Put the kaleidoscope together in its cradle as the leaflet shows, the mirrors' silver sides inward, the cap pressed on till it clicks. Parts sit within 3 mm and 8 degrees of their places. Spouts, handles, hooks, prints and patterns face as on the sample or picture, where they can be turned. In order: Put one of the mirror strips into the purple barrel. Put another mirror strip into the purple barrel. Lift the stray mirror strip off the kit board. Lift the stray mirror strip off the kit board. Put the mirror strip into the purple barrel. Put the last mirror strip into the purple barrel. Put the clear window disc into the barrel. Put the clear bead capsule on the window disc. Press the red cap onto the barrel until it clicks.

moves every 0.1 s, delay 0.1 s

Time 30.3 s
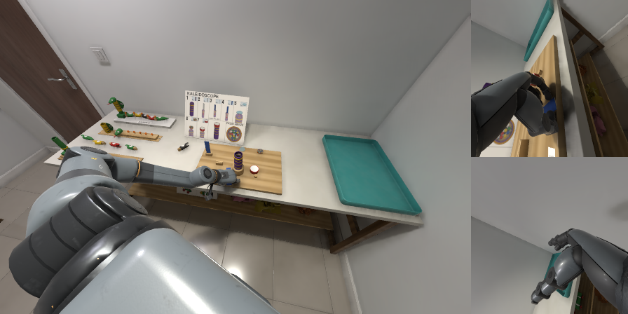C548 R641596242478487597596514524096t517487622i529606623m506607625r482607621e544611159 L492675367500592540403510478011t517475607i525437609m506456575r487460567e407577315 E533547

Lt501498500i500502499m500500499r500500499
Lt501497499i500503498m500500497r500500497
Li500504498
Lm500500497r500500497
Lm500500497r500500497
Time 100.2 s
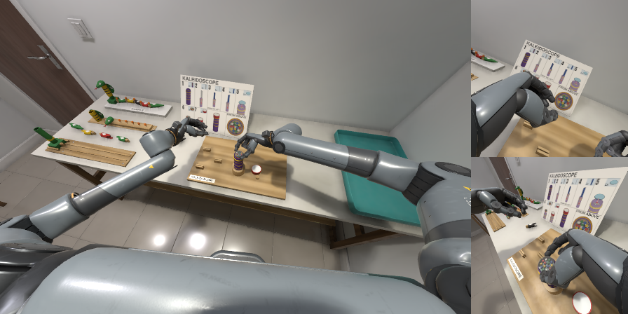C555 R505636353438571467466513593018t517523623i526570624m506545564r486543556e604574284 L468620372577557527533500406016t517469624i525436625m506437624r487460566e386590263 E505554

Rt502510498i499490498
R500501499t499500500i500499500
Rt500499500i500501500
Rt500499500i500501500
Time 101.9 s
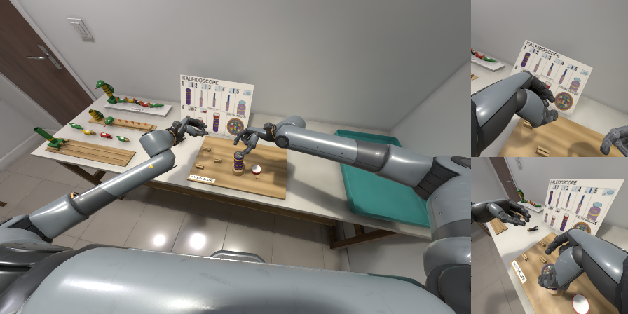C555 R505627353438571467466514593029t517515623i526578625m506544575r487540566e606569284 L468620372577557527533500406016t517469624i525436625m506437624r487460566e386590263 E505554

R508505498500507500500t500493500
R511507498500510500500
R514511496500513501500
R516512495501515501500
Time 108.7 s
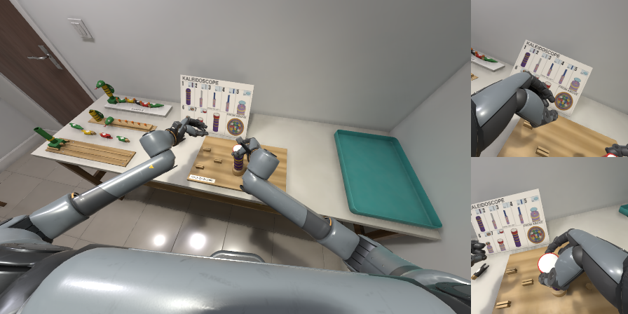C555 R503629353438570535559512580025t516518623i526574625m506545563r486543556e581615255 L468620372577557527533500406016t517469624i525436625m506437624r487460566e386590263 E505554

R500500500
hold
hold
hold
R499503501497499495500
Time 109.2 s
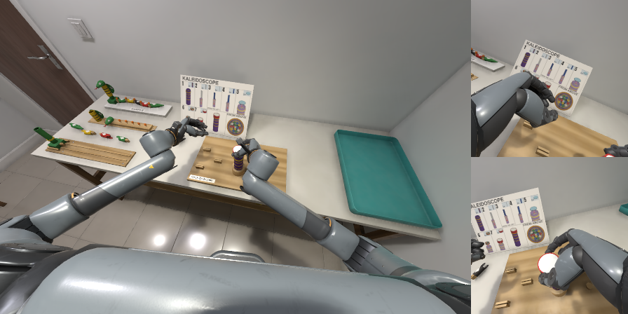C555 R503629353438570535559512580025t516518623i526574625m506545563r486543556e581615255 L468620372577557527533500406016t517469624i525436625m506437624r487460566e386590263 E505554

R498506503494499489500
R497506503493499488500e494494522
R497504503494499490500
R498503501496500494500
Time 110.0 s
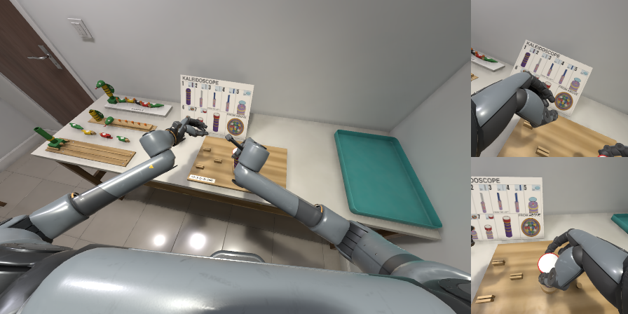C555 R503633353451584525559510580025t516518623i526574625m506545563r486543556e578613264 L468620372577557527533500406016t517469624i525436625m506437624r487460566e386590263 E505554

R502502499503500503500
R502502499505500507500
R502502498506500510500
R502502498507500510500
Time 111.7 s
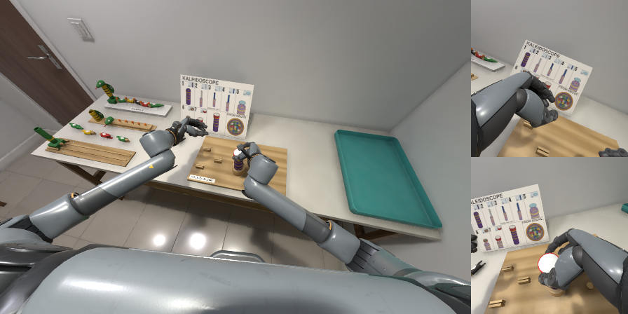C555 R504635353438570535558510581025t517518623i526574625m506545563r486543556e582615253 L468620372577557527533500406016t517469624i525436625m506437624r487460566e386590263 E505554

R500510500
R500512499499501499500
R500514500
R500514500
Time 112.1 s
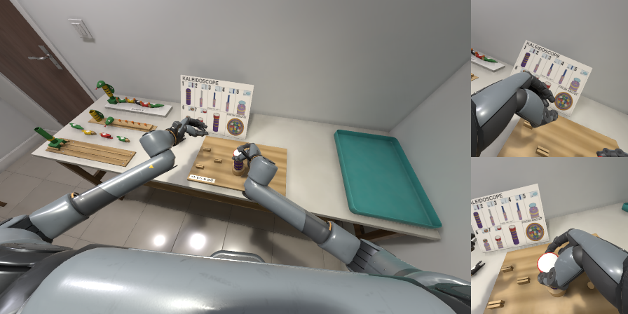C555 R504636354438569537558509581025t519518623i526574625m506545563r486543556e582615253 L468620372577557527533500406016t517469624i525436625m506437624r487460566e386590264 E505554

Rt500533490i497468488
R501508499
R501505499
R501501499498502499500
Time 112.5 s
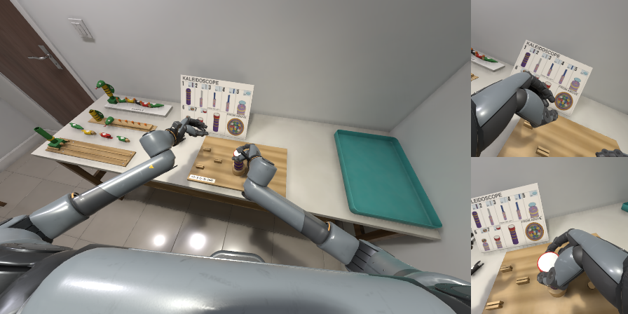C555 R504637353438570537558509581025t519518623i526573625m506546563r486543556e582616253 L468620372577557527533500406016t517469624i525436625m506437624r487460566e386590263 E505554

R501497499
R501495499498502500500
R501495499499502500500
R500496499
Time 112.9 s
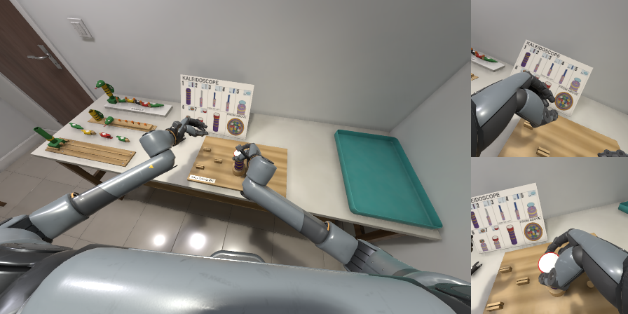C555 R504636353439571537560510579025t516518623i526572625m506546563r486543556e581616253 L468620372577557527533499406016t517469624i525436625m506437624r487460566e386590263 E505554

Rt506531491i498472490
Rt505524495i498479494
Rt506525495
Rt505525494
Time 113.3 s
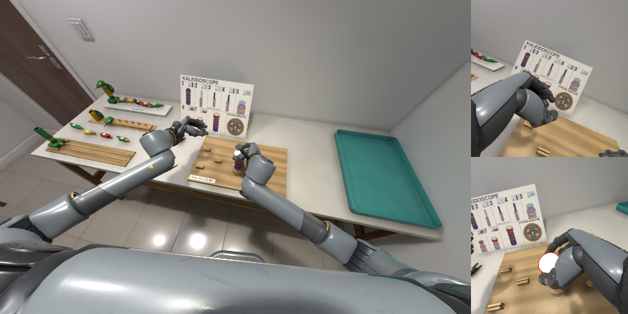C555 R504635353440571537561510579025t516518623i526572625m506546563r486543556e580616253 L468620372577557527533500406016t517469624i525436625m506437624r487460566e386590263 E505554

R500500500
hold
R500502500501499501500
R500505500502499502500
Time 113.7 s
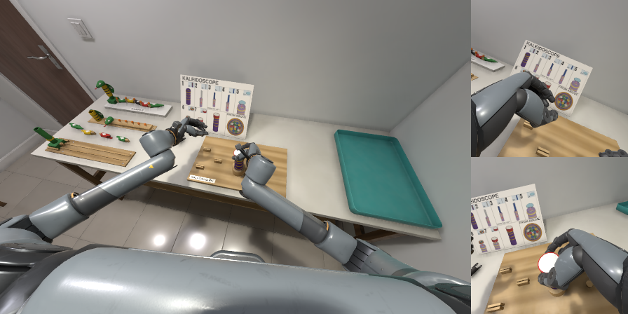C555 R504635353440571537561510579025t518517624i526573625m506546563r486543556e580616253 L468620372577557527533500406016t517469624i525436625m506437624r487460566e386590263 E505554

R501508500502499503500
R502509499503499504500e505499493
R502511499503499504500t504527493i498476492
R502514499502499503500t504530492i498473491
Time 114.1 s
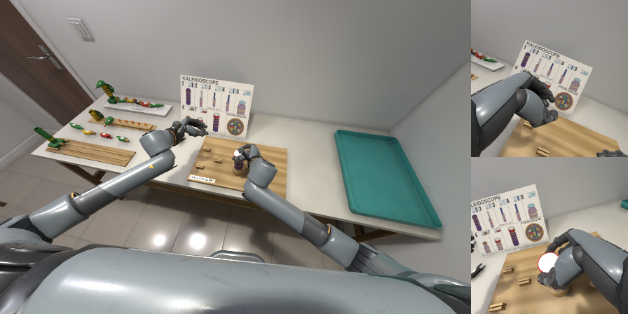C555 R504637353436566539559509580025t518517624i526573625m506546563r486543556e582616251 L468620372577557527533500406016t517469624i525436625m506437624r487460566e386590263 E505554

R502516499501499503500t503533490i497470489
R502517498500500502500t500534490i497469488
hold
hold
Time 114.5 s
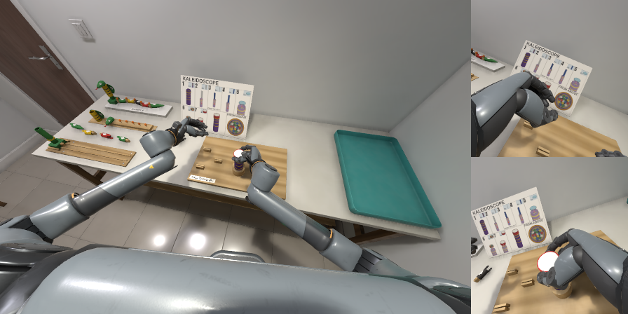C555 R504638354432560541557508582024t520518623i526573625m506545563r486543556e582617248 L468620372577557527533500406016t517469624i525436625m506437624r487460566e386590263 E505554

R502512499
R502508499497501499500
R502504499497502499500
R502499499498502499500
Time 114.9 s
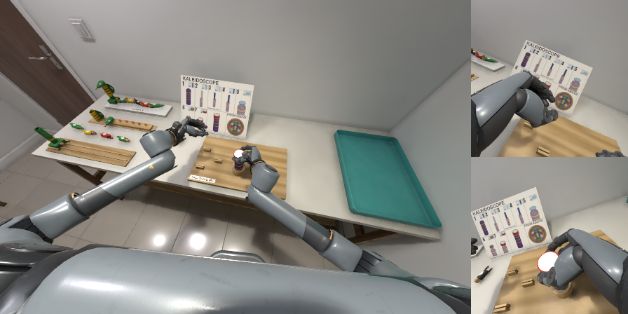C555 R504638353432560542558509581024t519518623i526573624m506545563r486543556e582617248 L468620372577557527533500406016t517469624i525436625m506437624r487460566e386590263 E505554

R501496499499502499500
R501495499
R501495500500501500500
Rt504534490
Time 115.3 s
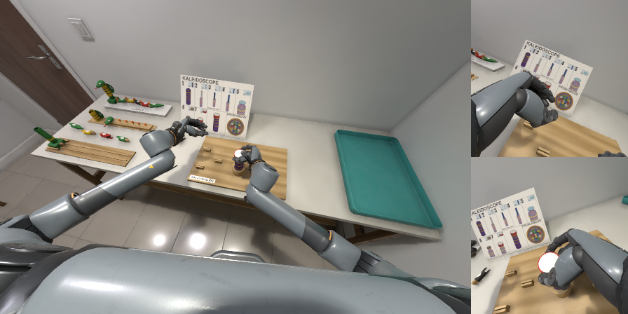C555 R504637352433561542560510580025t517518623i526572625m506546563r486543556e581617247 L468620372577557527533499406016t517469624i525436625m506437624r487460566e386590263 E505554

hold
hold
hold
hold
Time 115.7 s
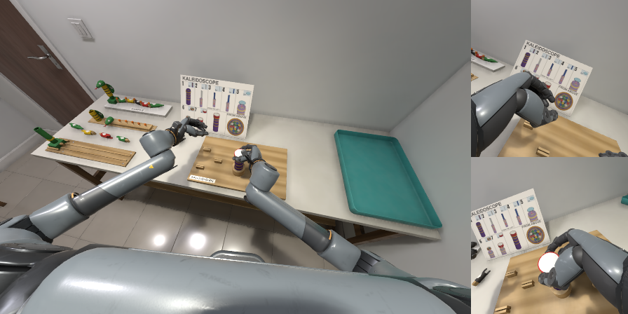C555 R504636353433561543560510579025t517518623i526572625m506546563r486543556e581617247 L468620372577557527533500406016t517469624i525436625m506437624r487460566e386590263 E505554

Rt505534490
hold
hold
hold
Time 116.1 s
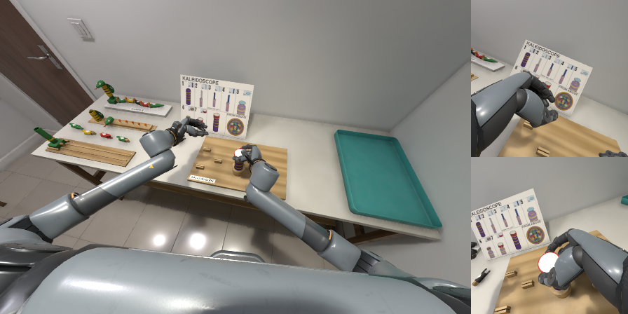C555 R504636353433561543560510579025t517518623i526572625m506546563r486543556e581617247 L468620372577557527533500406016t517469624i525436625m506437624r487460566e386590263 E505554

hold
hold
hold
hold
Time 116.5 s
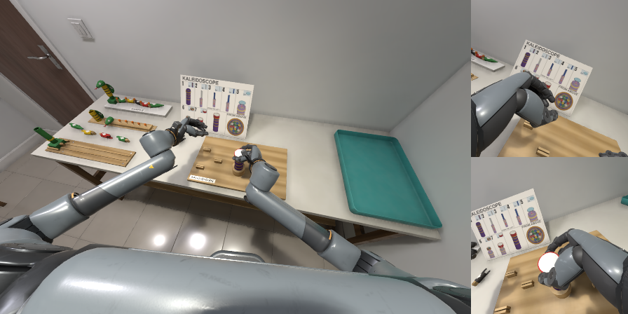C555 R504636353434561543560510579025t517518624i526572625m506546563r486543556e581617247 L468620372577557527533500406016t517469624i525436625m506437624r487460566e386590263 E505554

Rt506534489
hold
hold
hold
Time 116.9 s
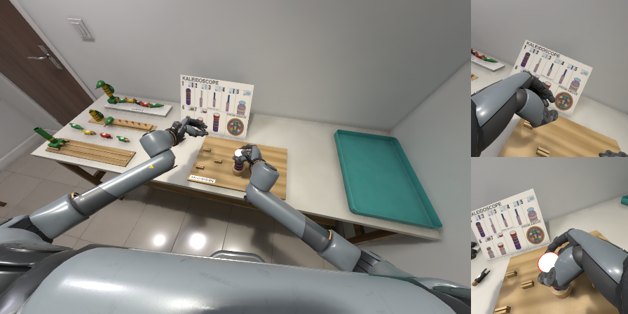C555 R504636353434561543560510579025t518518623i526573625m506546563r486543556e581617247 L468620372577557527533500406016t517469624i525436625m506437624r487460566e386590263 E505554

hold
hold
hold
hold
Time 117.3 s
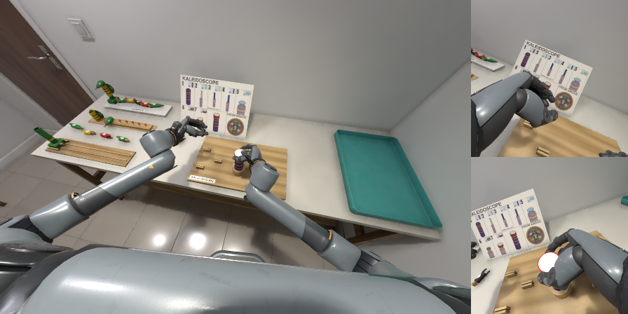C555 R504636353434561543560510579025t519518623i526573625m506546563r486543556e581617247 L468620372577557527533500406016t517469624i525436625m506437624r487460566e386590263 E505554

hold
hold
hold
hold
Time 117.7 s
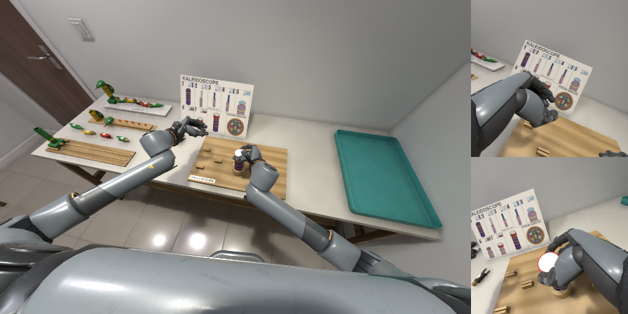C555 R504636353434561543560510579025t519518623i526573625m506546563r486543556e581617247 L468620372577557527533500406016t517469624i525436625m506437624r487460566e386590263 E505554

hold
hold
hold
hold
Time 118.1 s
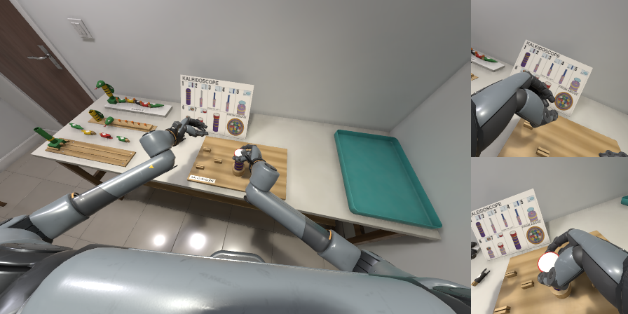C555 R504636353434561543560510579025t519518623i526573625m506546563r486543556e581617247 L468620372577557527533500406016t517469624i525436625m506437624r487460566e386590263 E505554

hold
hold
hold
hold
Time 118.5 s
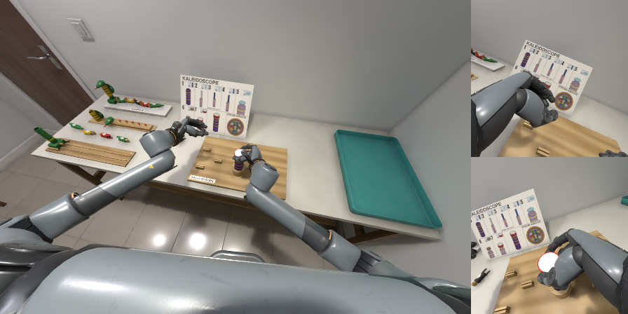C555 R504636353434561543560510579025t519518623i526573625m506546563r486543556e581617247 L468620372577557527533500406016t517469624i525436625m506437624r487460566e386590263 E505554

hold
hold
hold
hold
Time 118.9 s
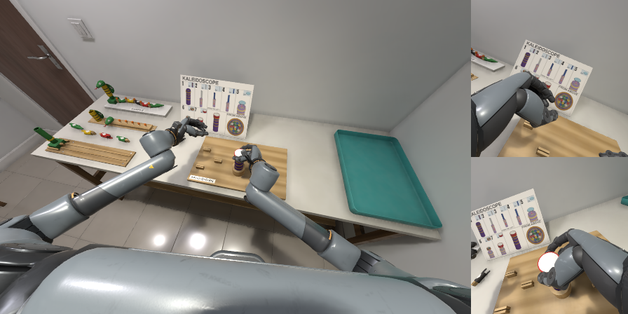C555 R504636353434561543560510579025t519518623i526573625m506546563r486543556e581617247 L468620372577557527533500406016t517469624i525436625m506437624r487460566e386590263 E505554

Rt506534490i497468488
hold
hold
R500501499
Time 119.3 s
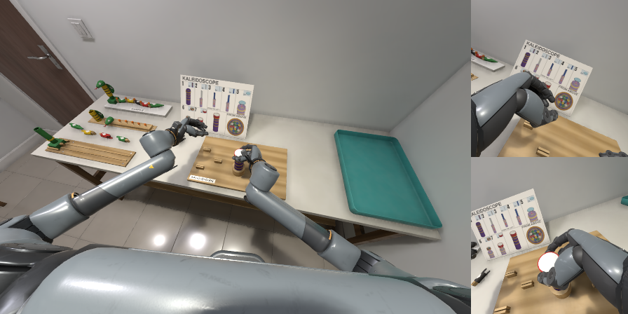C555 R504636353434561543560510579025t519518624i526573625m506546563r486543556e581617247 L468620372577557527533500406016t517469624i525436625m506437624r487460566e386590263 E505554

R499503499t504526493i498475492
R499504499t501509499i499491499e502499502
R500503500t500499500i500501500e503499502
Ri500501500
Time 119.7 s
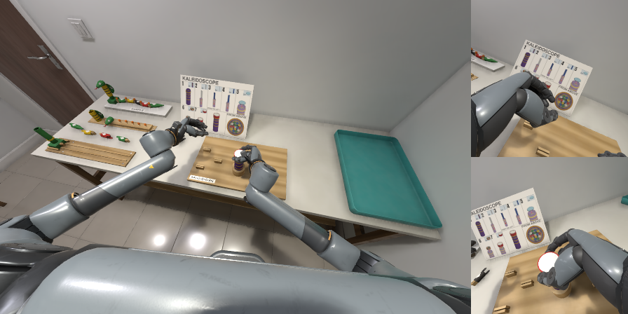C555 R504637353434561543560510579025t519518624i526573625m506546563r486543556e581617247 L468620372577557527533500406016t517469624i525436625m506437624r487460566e386590263 E505554

Rt500499500i500501500
Rt500498500i500502500
Rt500494500i500505500m500500502r500499502
Rt499489500i501512500m500499506r500499505
Rt499493500i501509500m500500506r500499505
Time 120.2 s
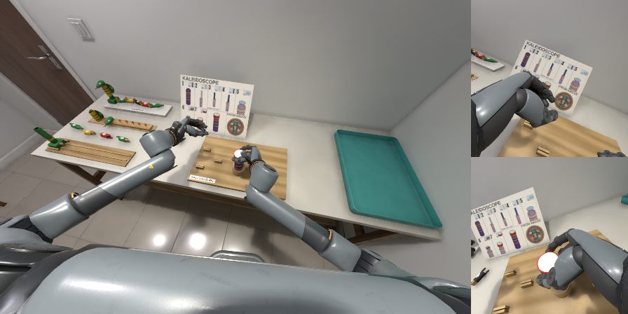C555 R504638353434561543560510579031t519513624i526577625m506545563r486543556e582617247 L468620372577557527533500406016t517469624i525436625m506437624r487460566e386590263 E505554

R502496498t498497500i500504500m500500506r500499505
R506492495m500500505r500499505
R512486491t499501500m500499505r500499504
R517480487r500499503
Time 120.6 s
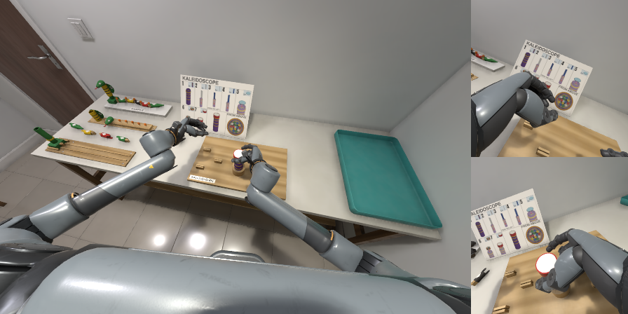C555 R505636352434562543560510579042t517507624i527585625m506545571r487541563e583617246 L468620372577557527533500406016t517469624i525436625m506437624r487460566e386590263 E505554

R523475482
R528473480m500500501e527488483
R526476481r500500501e527486484
R521481484
